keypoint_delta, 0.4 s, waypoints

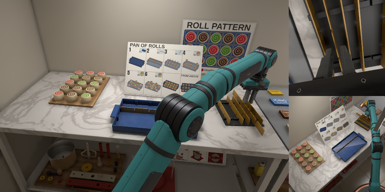R 524 526 837, -1 100 0, -100 -1 1, 16. Base. Camera 599, 1 52 85, 100 -2 0

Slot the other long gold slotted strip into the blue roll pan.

R502542500502499499502500500 B500500500
